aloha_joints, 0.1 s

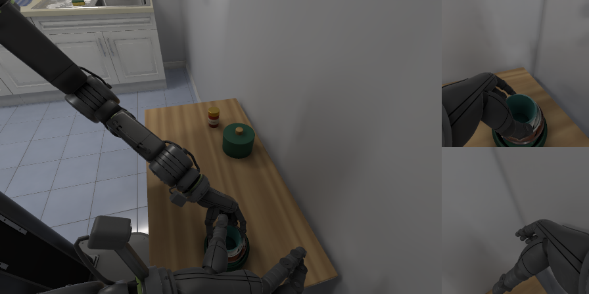R joints -2 7 0 123 23 -47 58, 533 -148 283, 54 74 -40, 83 -55 10, 81, tips 13 -10 103, 18 89 104, 3 90 105, -11 90 102, -24 88 86. L joints 20 10 -50 83 3 -40 77, 517 -67 76, 9 -62 -78, -99 -14 0, 38, tips 13 -5 104, 12 -72 106, 6 -38 52, -8 -36 47, -18 -35 43. Torso joints 856. Camera 471 -239 543, 8 69 -72, 100 -9 3
[0.355, 0.179, -0.873, 1.454, 0.054, -0.696, 1.350, 0.47, 0.013, -0.005, 0.104, 0.012, -0.072, 0.106, 0.006, -0.038, 0.052, -0.008, -0.036, 0.047, -0.018, -0.035, 0.043, -0.031, 0.119, -0.004, 2.141, 0.397, -0.819, 1.005, 1.00, 0.013, -0.010, 0.103, 0.018, 0.089, 0.104, 0.003, 0.090, 0.105, -0.011, 0.090, 0.102, -0.024, 0.088, 0.086, 0.856]

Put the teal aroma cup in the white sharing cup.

[0.354, 0.177, -0.873, 1.450, 0.050, -0.693, 1.351, 0.48, 0.012, -0.004, 0.104, 0.012, -0.074, 0.106, 0.006, -0.038, 0.052, -0.008, -0.036, 0.047, -0.018, -0.035, 0.043, -0.031, 0.119, -0.004, 2.141, 0.397, -0.819, 1.005, 1.00, 0.013, -0.010, 0.103, 0.018, 0.089, 0.104, 0.003, 0.090, 0.105, -0.011, 0.090, 0.102, -0.024, 0.088, 0.086, 0.856]
